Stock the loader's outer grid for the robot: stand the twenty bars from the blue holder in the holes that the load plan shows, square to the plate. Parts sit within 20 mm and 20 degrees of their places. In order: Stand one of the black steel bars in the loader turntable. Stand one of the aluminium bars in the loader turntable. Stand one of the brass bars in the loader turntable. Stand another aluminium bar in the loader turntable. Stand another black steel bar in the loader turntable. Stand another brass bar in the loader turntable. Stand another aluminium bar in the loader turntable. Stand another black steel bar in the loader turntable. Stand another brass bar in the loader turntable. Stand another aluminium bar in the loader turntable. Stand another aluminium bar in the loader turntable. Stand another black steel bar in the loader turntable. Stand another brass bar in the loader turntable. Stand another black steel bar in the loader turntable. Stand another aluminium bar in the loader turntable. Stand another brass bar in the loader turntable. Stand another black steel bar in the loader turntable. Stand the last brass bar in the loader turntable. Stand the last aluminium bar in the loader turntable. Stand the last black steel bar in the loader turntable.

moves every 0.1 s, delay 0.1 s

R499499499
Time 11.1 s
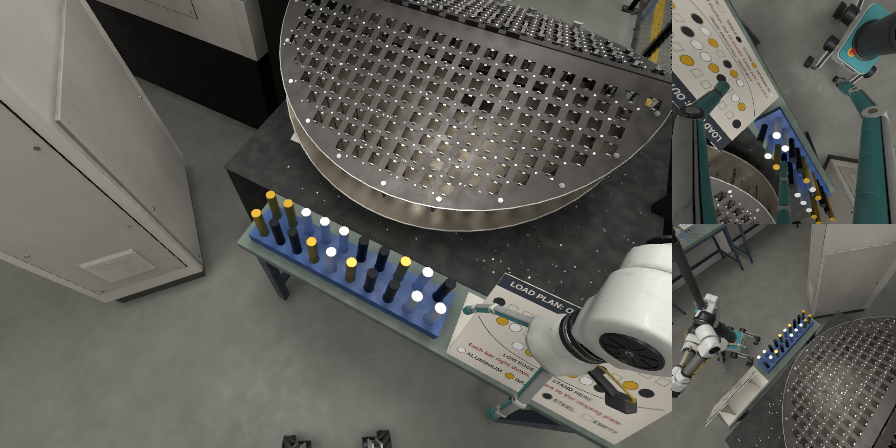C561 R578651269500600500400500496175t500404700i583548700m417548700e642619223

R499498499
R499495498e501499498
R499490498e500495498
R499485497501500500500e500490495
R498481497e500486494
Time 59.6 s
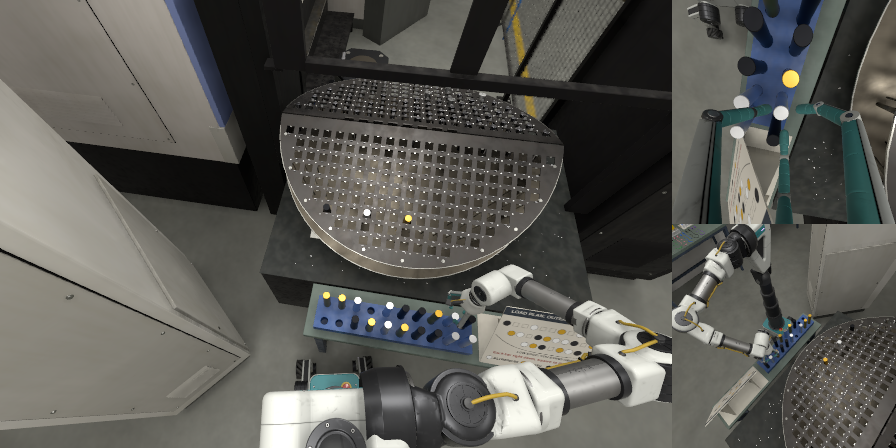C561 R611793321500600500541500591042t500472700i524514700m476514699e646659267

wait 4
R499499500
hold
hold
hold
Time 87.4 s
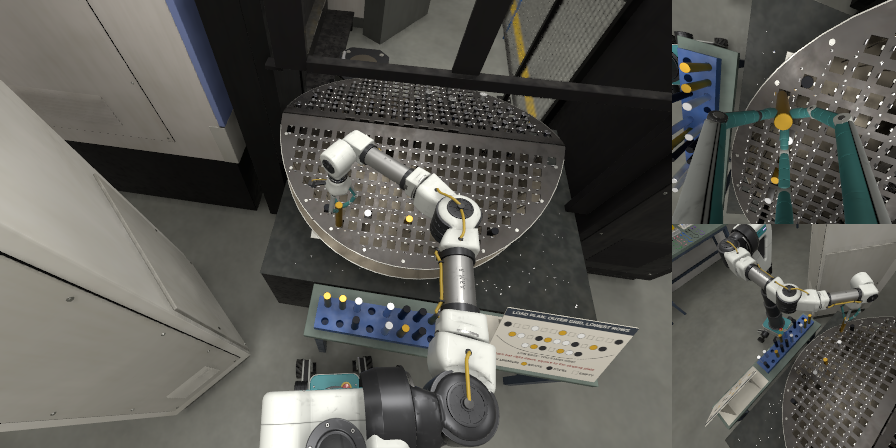C561 R506747406502600508542492591020t500482698i513508698m486509698e572662342

R498511492511500498500
R496524485516500497500
R496536482518500497500
R496547484519500497500
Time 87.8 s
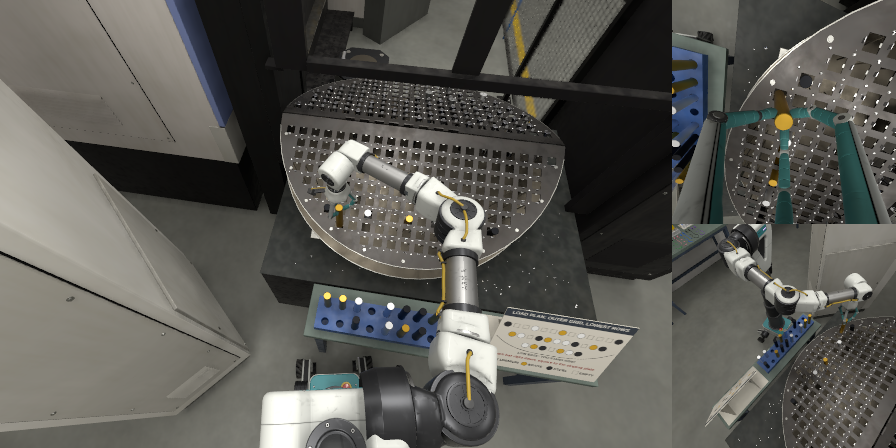C561 R506753405505598520541480589020t500482697i513508698m486509698e574663341

R497553489517500498500
R498552497513499498500
R499545503
R499534505
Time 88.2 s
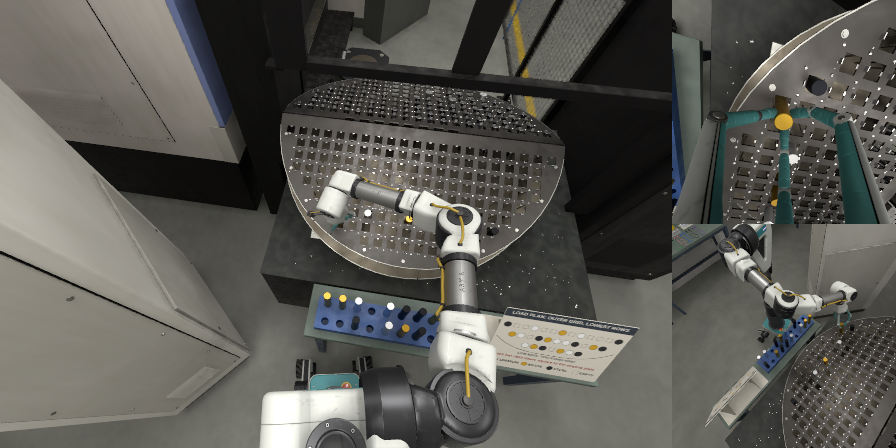C561 R506770404507593536541465584020t500482697i513508698m486509698e575669340

R500523505
R500512502501500500500
hold
Rt500538484i450469466m550469466
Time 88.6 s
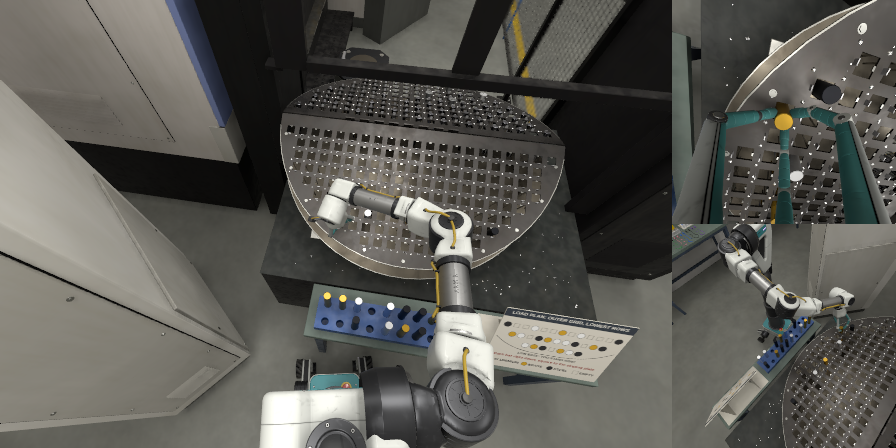C561 R506778406507593537540463584020t500482697i513508698m486509698e573674339

R499497498
hold
hold
R499499499t500520494i473483487m528483487
Rt500501500i500500501m500500501
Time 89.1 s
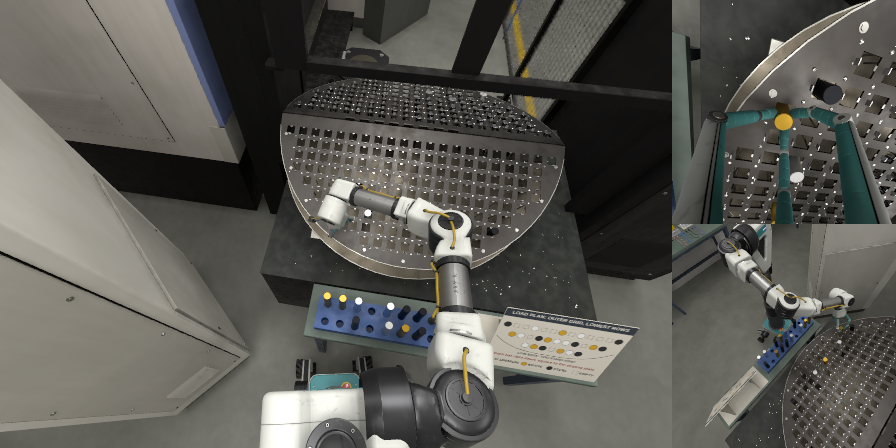C561 R506778406507593537540463584020t500482697i513508698m486509698e572675339

Rt500499500i501500500m499500500
R499495497500500500500t500499500i501500500m499501500
R498481492t500499499i501500499m499500499
R499467483499500500500t500498499i502501499m499501499
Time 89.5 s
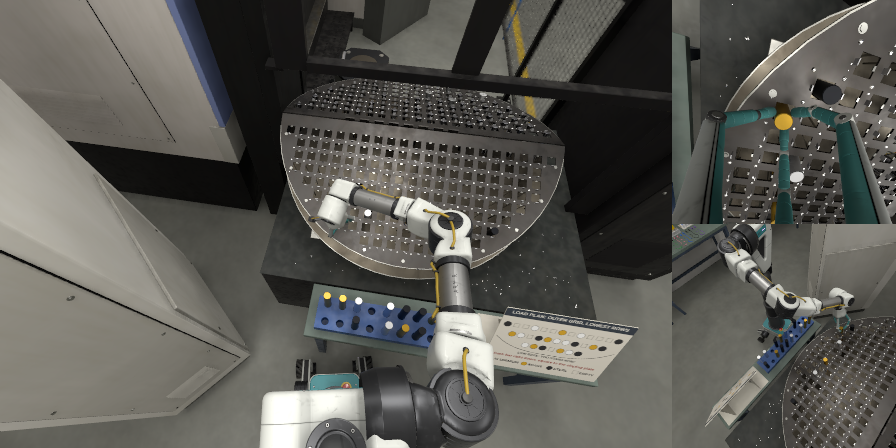C561 R506778406507592537540463584026t500480698i515510699m483510699e572675340

R504466466496500500500t500492501i508505500m493504500
R510476450493500501500i508504500
R515494438490500502500t500496502i506503501
R518508433489500502500
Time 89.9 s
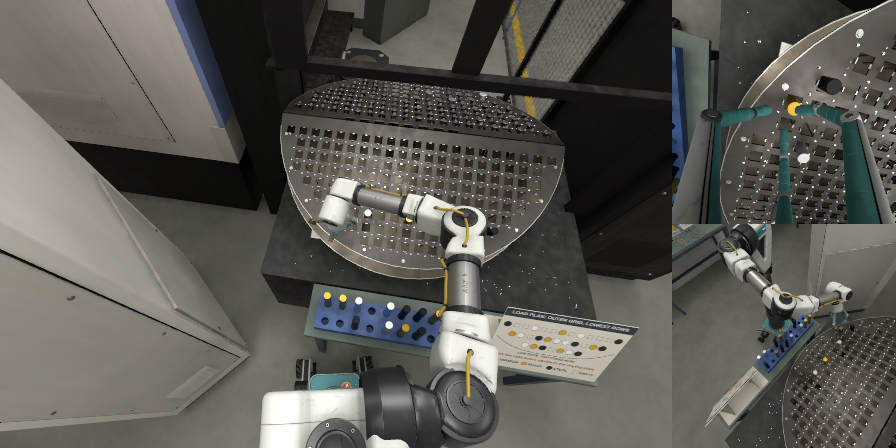C561 R508769396506594534540467585041t500472699i523514699m477514699e579670340

R519517431488500502500
R520521431488500501500
R520522432488500502500
R520523432487500502500
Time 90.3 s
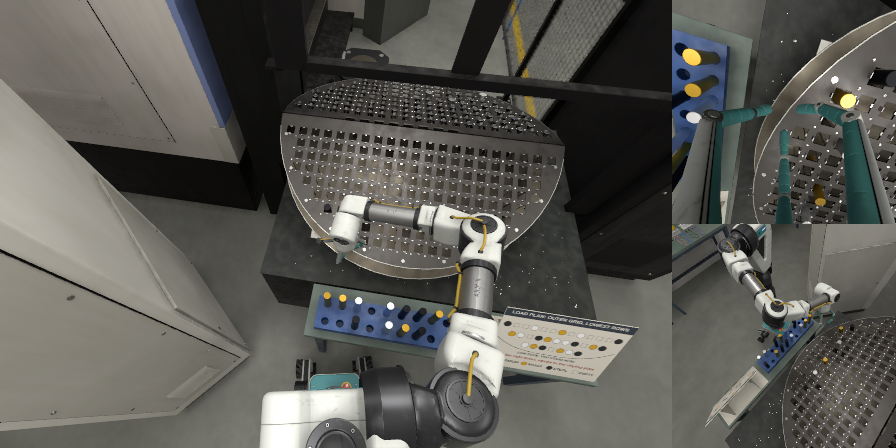C561 R513775374504597522541478589043t500473700i524514700m476514699e589671336

R519524432487500502500
R519526432487500502500
R518528436488500502500
R517530440489500501500e520515483
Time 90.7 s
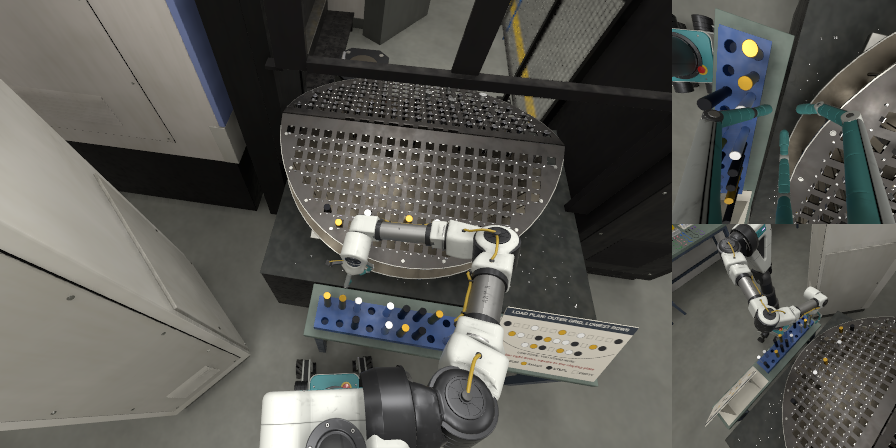C561 R520783352501600509541491591043t500473700i524514700m476514699e598676330

R513528451492500501500
R509524463
R505516477
hold
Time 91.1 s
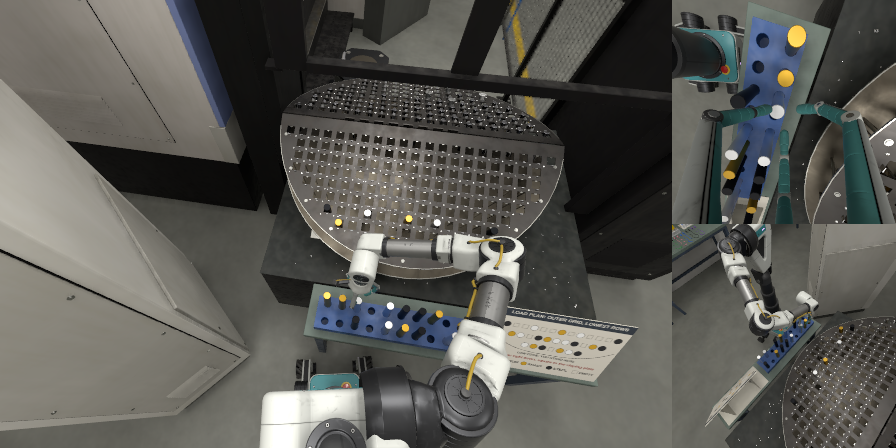C561 R524792337500600501541499591043t500473700i524514700m476514699e603681326

hold
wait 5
R499499500
hold
hold
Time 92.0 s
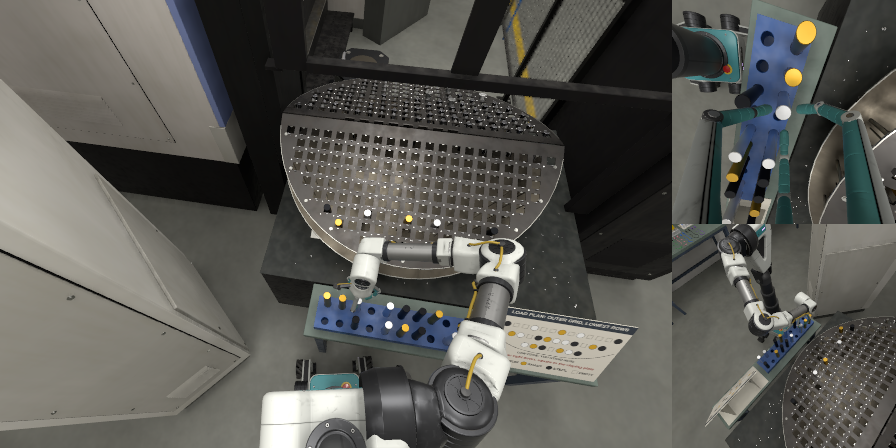C561 R524794335500600500541500591043t500473700i524514700m476514699e603682325

hold
R499509499t500503500i497498500m502499500
R499518499t500505500i496497500m504497500
R500523499t500505500i496497500
R499522499t500505500i496497500m504497500
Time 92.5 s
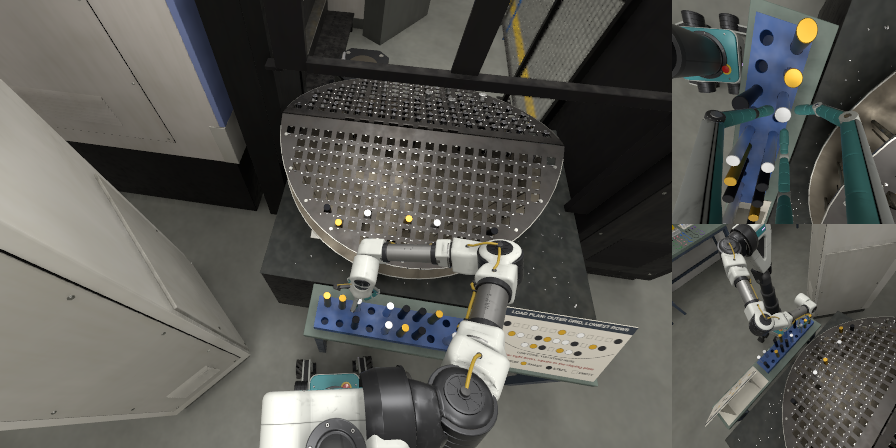C561 R524797335500600500541500591035t500476700i521512700m479512699e603683325

R499515499t500505500i495497500m504498500
Rt500505500i495498500m504498500
R500502499500500500500t500505500i495498500m504498500
Rt500501500i498499500m501500500
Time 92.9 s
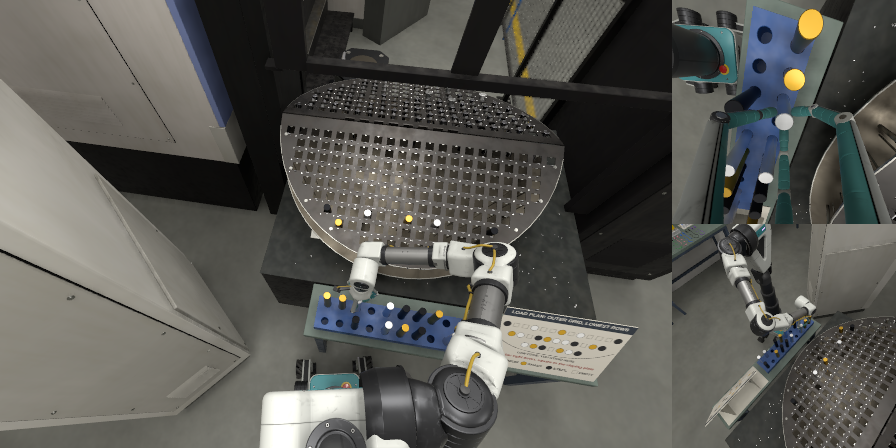C561 R524802335500600500541500591026t500482700i516510700m482510699e601686325

Rt500517494i479487491m520488492
Rt500532485i460476478m540477479
R499500499t500543478i448469466m552470467
hold
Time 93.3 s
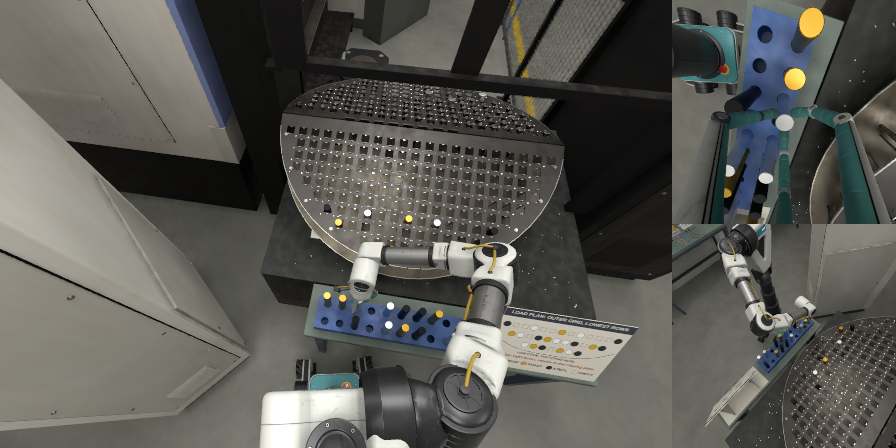C561 R524802335500600500541500591021t500485698i514509699m484510699e601686324

R499496499t500539481i449469466m552469467
R499481499
R499463499m551468467
R499444499
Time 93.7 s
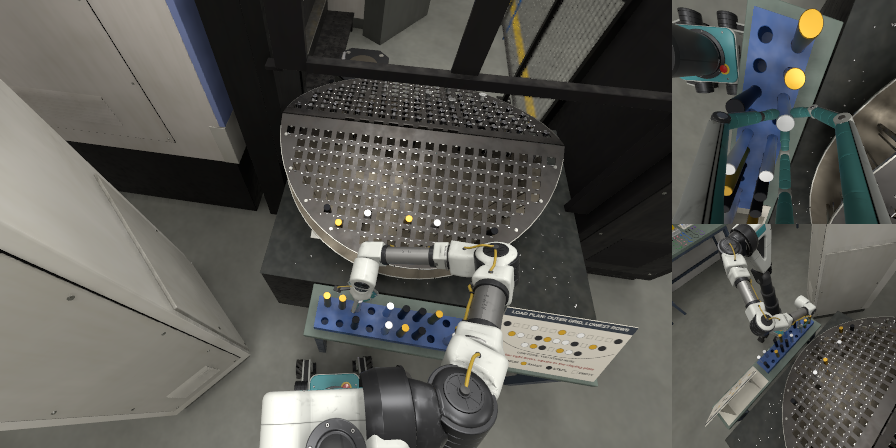C561 R524800335500600500541500591020t500486698i515509699m485511699e602686324

R498432500
R498427505
R497428513e510462504
R495433525501500499500i448470466e505464506
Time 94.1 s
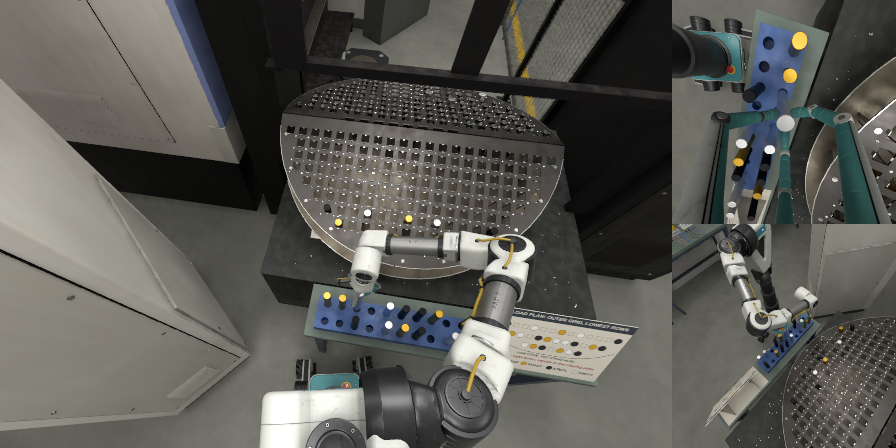C561 R524779336500600500541500591020t500486697i515509699m485511699e606677325

R493439537e497467509
R491446547502500499500e493472510
R490453555502500499500e490476511
R490459560503500499500e486480512
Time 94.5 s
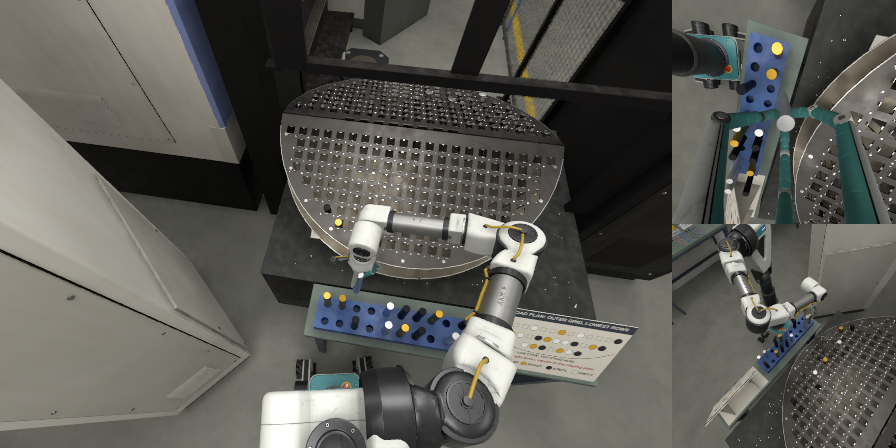C561 R522761348501600502541498591020t500486697i514509699m485511699e606666328

R490463562e482484513
R489465564503500499500e479485514
R489467565t500538482i447471465m551467466e477486514
R490470566503500500500e475488514
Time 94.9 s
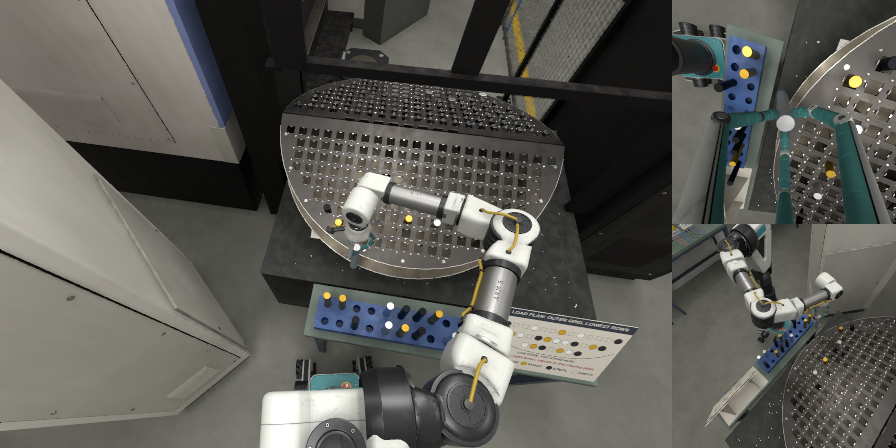C561 R520750368502600504541496591020t500486697i514509699m485511699e600660332

R492475567503500500500e473489514
R497485566503500499500e472496513
R500494563503500499500e472500512
R503501553
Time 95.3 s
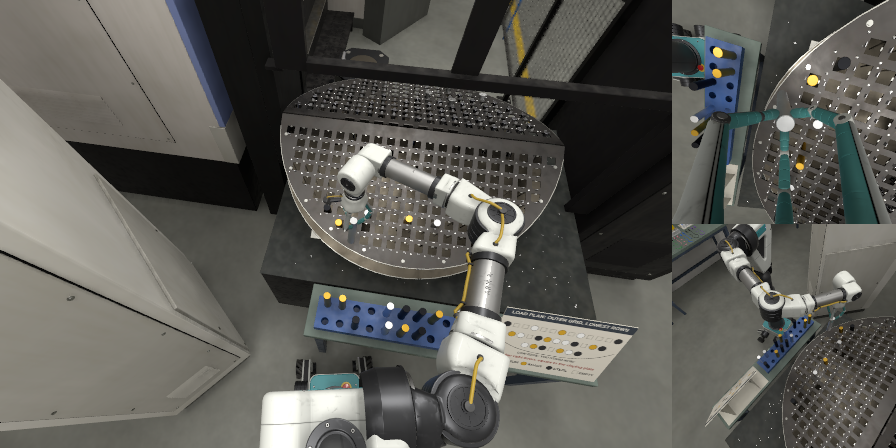C561 R518743390502600506541494591020t500486698i514510699m484510699e591657337

R503505540
R503504523
R501501511
hold
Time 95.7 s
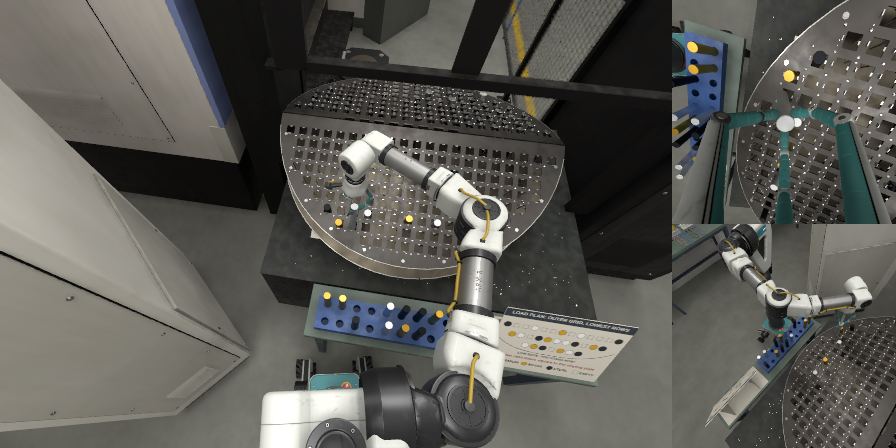C561 R519744402502600507541493591020t500486698i514510699m484510699e584658339

Rt500537483m553468466
R499498499501500500500
hold
R499499498
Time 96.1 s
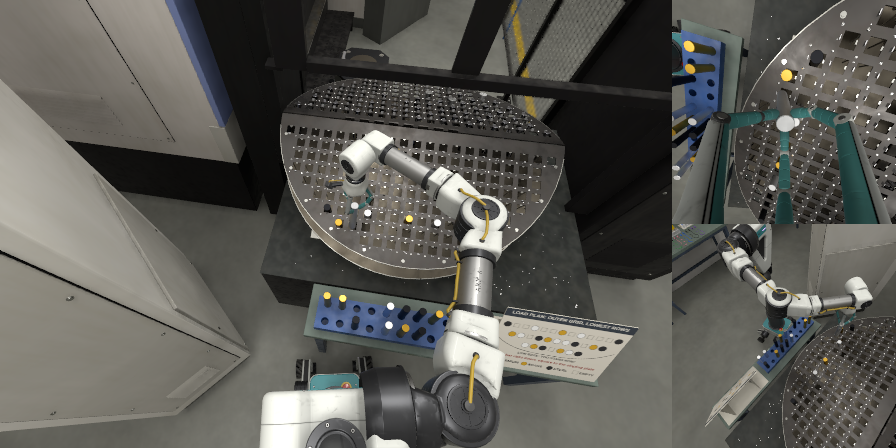C561 R519744403502600508541492591020t500486698i514509699m484510699e584658339

R498502498502500499500
R497506497503500499500
R497508498
R498507500502500499500
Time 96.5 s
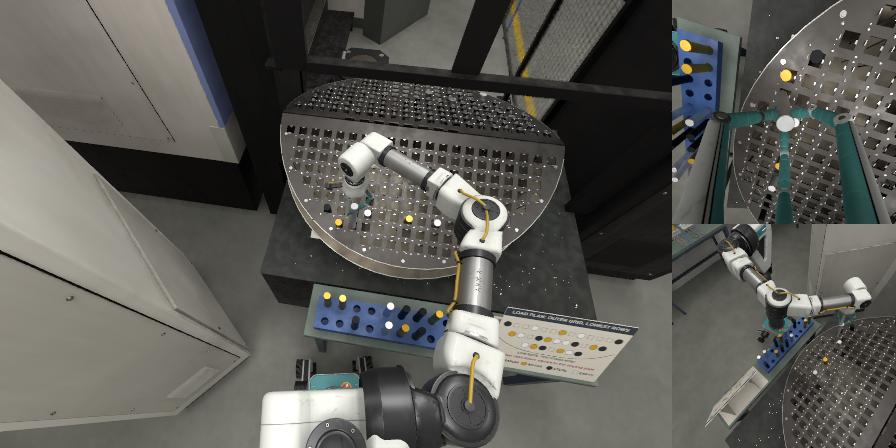C561 R519746403503599510541490591020t500486698i514509699m484510699e584658339

R499504504
R500503506502500499500
R499507500505500499500
R498513492510500498500
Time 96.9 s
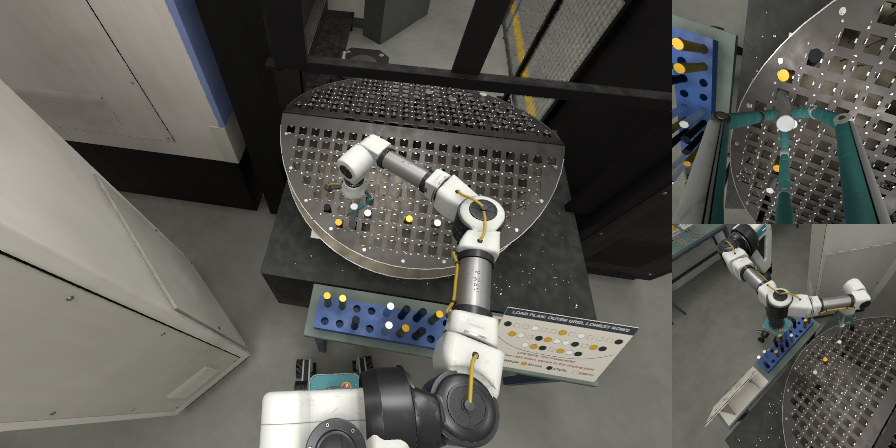C561 R519748404504599511541488590020t500486698i514509699m484510699e583659339

R497526485514500497500m553469465
R497537483517500497500
R496549486517500498500
R496555491516500498500
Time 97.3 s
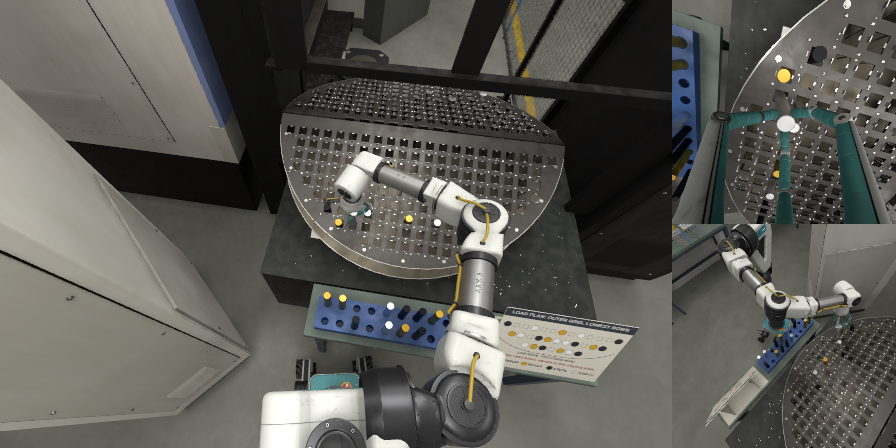C561 R519757402507597525541474588020t500486697i514509699m484511699e586661338

R498553498
R499546504507500499500
R499536506
R500525505
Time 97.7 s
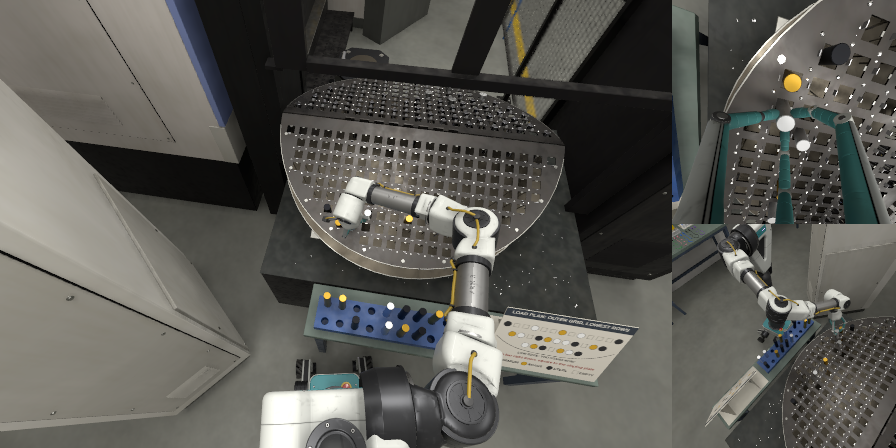C561 R518774402508593536540464584020t500486698i514509699m484511699e585668338

R500514503
Rt500536484i447471465
hold
hold
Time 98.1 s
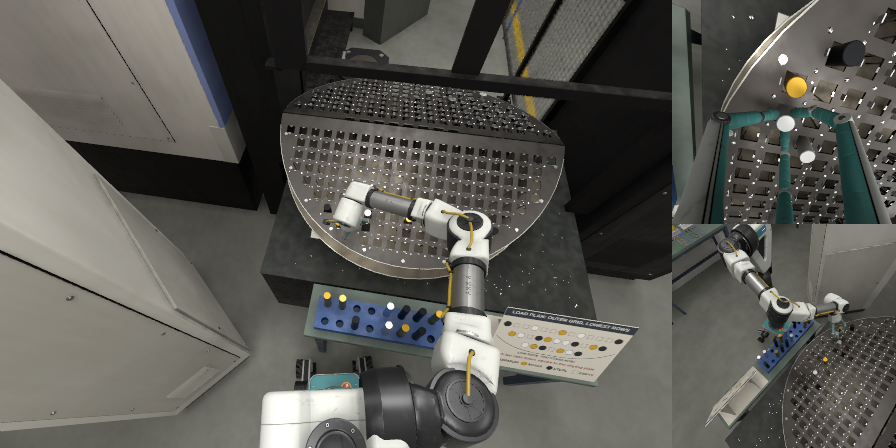C561 R519779404508593537540463584020t500486698i514509699m484511699e582672338

hold
R500500500500500500500t500519493i470484486m529482486
R500501500t500500501i500500501m500500501
Rt500499500i501500500m499500500
R499497498t500499500i501501500m499501500
R499483493t500499499i501501499m499501499
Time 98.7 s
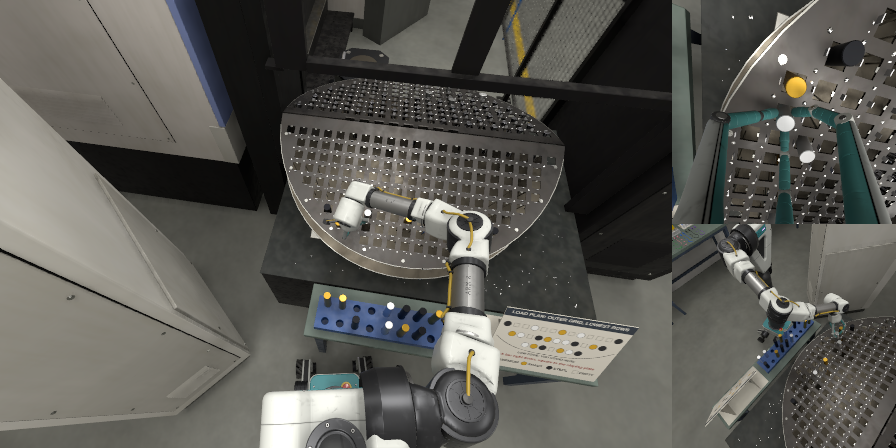C561 R519779404508593537540463584025t500483698i516510700m482512699e583672338

R498467484499500500500t500498500i502501500m499501500
R498464466497500501500t500491500i508504500m494503500
R499473448494500501500t500490501i507503500
R501490436492500501500m496501500
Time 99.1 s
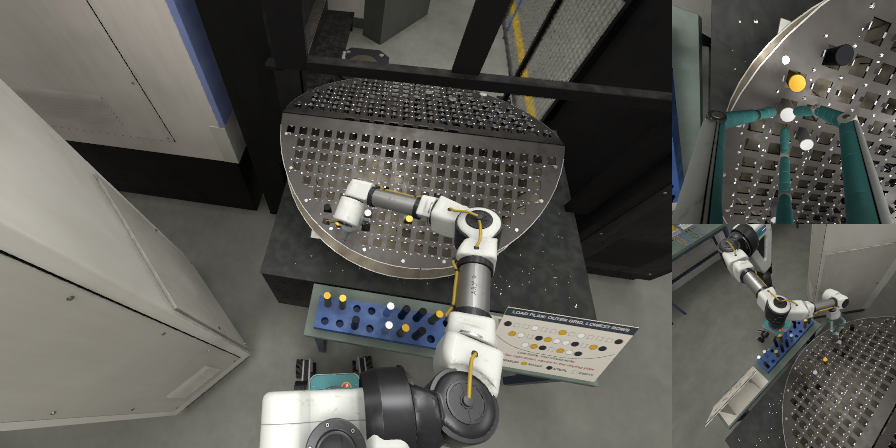C561 R519771398507593535540465584036t500477698i521513699m478514699e586668337

R502503430491500501500
R503512428490500502500t500499501
R503517427489500502500
R503518427489500502500
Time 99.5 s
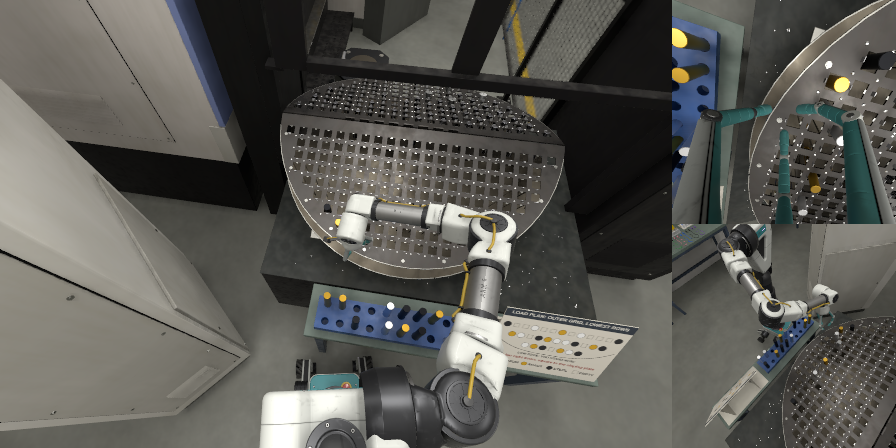C561 R519772376505596527541473587043t500472699i524514699m476514699e593667335

R503519427489500502500
R503518428490500502500e515511489
R503519428490500502500
R503520428490500502500
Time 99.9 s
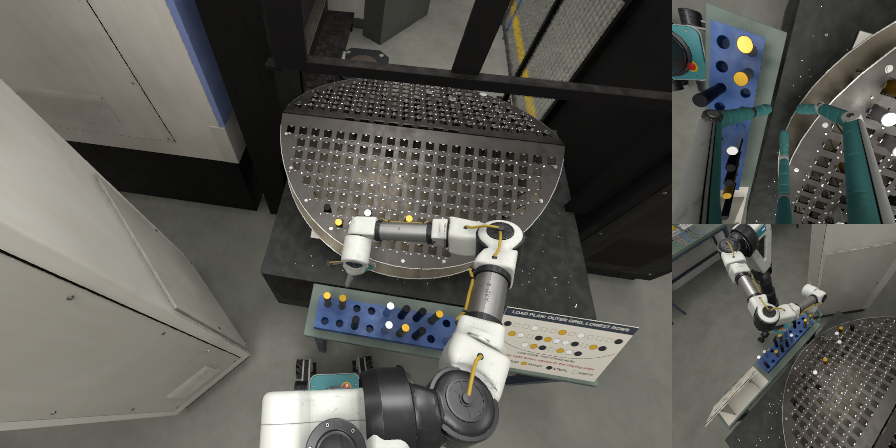C561 R520778353503599516541484590043t500472700i524514699m476514699e598671331

R502523429489500502500
R502525432490500502500
R502528437491500502500
R502526449493500501500
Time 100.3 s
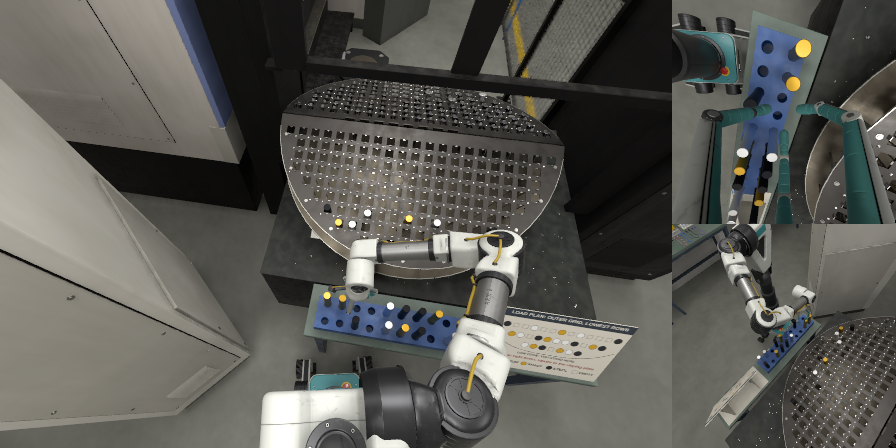C561 R521786330501600505542495591043t500472700i524514699m476514699e601677328

R501522461
R500514476
hold
hold
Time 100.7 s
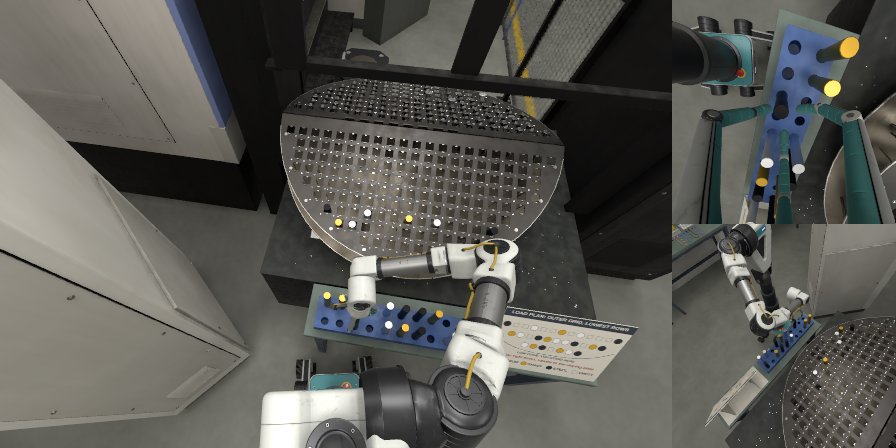C561 R522793318500600500542500591043t500472700i524514699m476514699e602683326

hold
hold
R499509500t500503500i498499500m502499500
R499518500500499500500t500505500i496497500m504498500
R500524500t500505500m504498500
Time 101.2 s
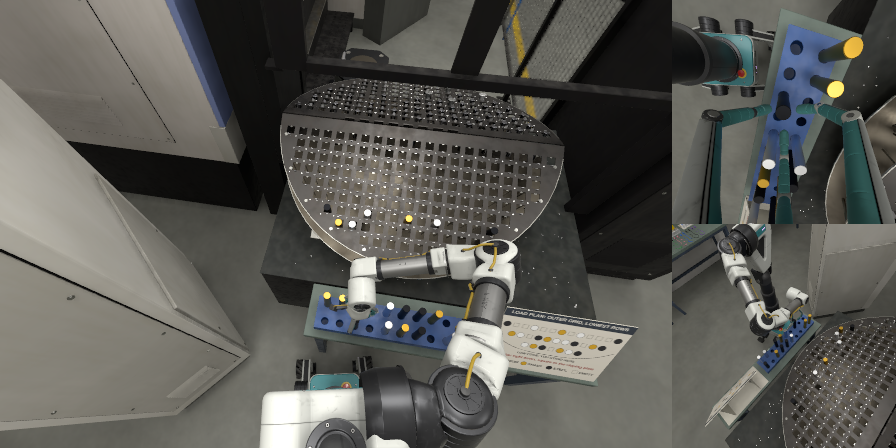C561 R521794318500600500542500591042t500473700i524514699m476514699e601684325

R500522499t500505500i496498500m504498500
R500515499t500505500i496498500m503498500
R499508499t500501500i496498500m503498500
Ri496498500m503498500
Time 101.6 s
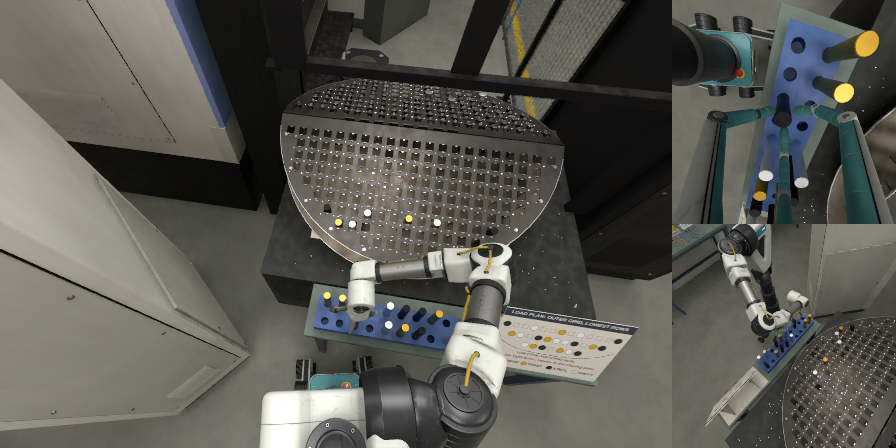C561 R522801318500600500541500591030t500479700i518511699m481511699e600688325

Ri496498500m503498500
Ri496498500m503498500
Ri501500500m503498500
Rt500502500i499499500m500499500
Rt500518494i479488491m520488492
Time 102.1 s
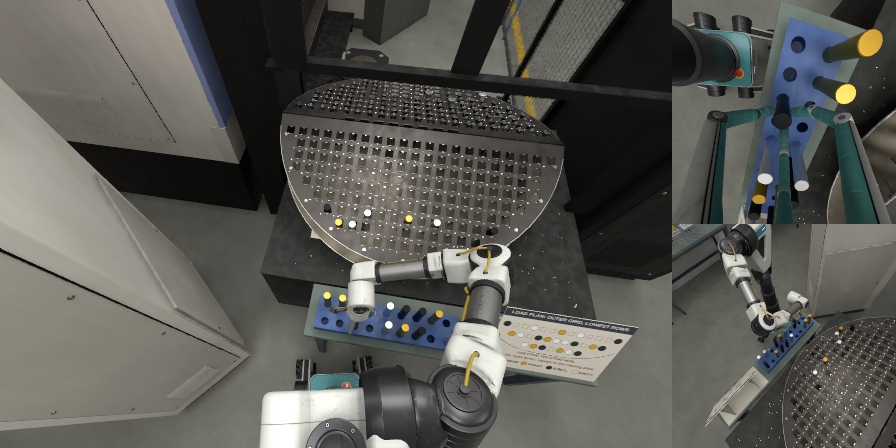C561 R522802318500600500541500591025t500478700i515509700m485509699e600688325

R499496499t500531488i463479481m535480482
R499481499t500532487i461478479m537478480
R499462499t500533486i460476477m539476478
R499442499t500536484i456472473m544473473e513467505
R499428500t500539482i451469468m548471469
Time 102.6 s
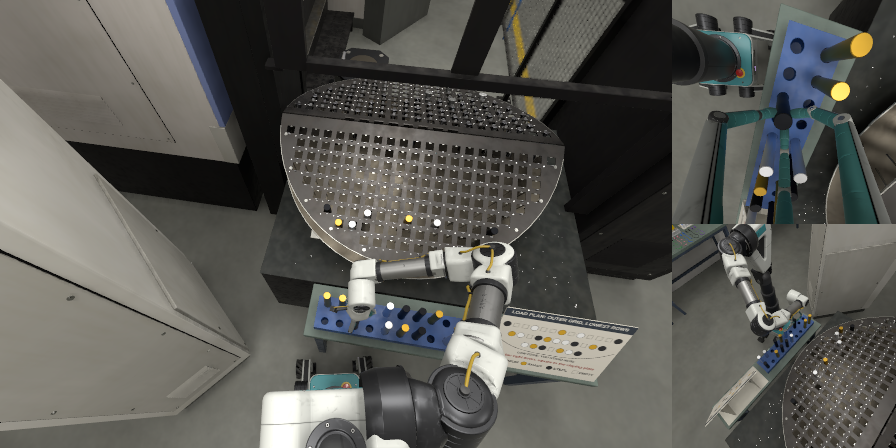C561 R522796318500600500541500591021t500482698i513509699m486509699e601686325

R501423507498500499500t500541481i449468466m550470467
R504425516497500498500
R509433529499500499500m550470466
R512441540503500500500
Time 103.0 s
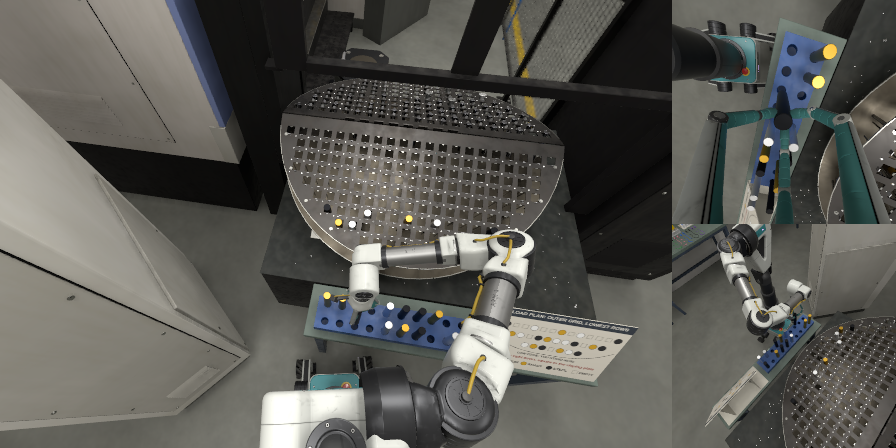C561 R523774321501600499541501591020t500482698i513509699m487509699e605674327

R516449550504500500500
R518456556504500500500
R519462561503500499500
R520467564503500499500e511480493
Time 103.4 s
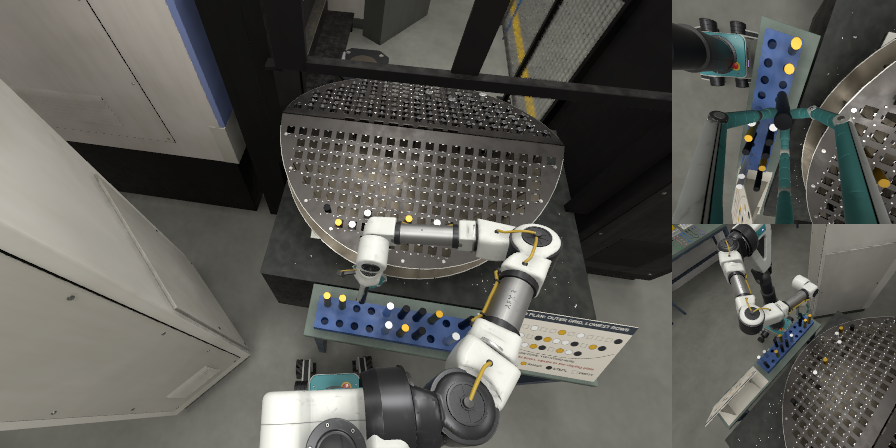C561 R528759337501600502541498591020t500482698i513509699m487509699e611663324

R520470565503500499500e509480495
R521471565e505484497
R521471565503501500500e503486498
R521472566503500499500e500487501
